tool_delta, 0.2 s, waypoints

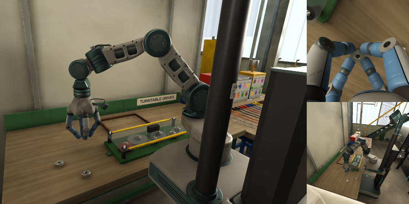R -258 363 685, -1 100 0, -88 -1 -48, 22, tips 0 -20 157, 19 0 157, 0 21 157, -21 0 157. Base. Camera 443, 2 30 96, 100 -6 0

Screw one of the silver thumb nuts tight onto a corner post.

R496466465501500489485t500514493i479500488m500478488r523500488
